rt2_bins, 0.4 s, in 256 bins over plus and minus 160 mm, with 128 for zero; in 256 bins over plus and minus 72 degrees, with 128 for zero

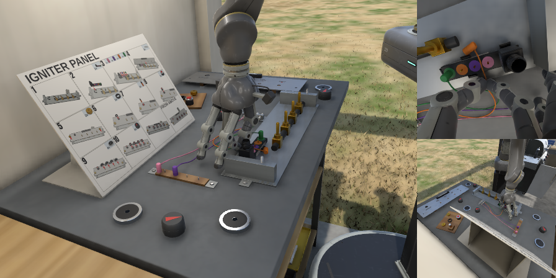R 526 43 28, 0 0 -100, 70 72 0, 0, tips 0 -10 176, 30 102 173, 0 7 179, -30 102 173. Base. Camera 538 795 428, 8 -89 -46, -100 -5 -8

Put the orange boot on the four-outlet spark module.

0 121 132 145 128 128 128 255 128 128 128 128 125 129 128 128 128 128 124 129 128 128 128
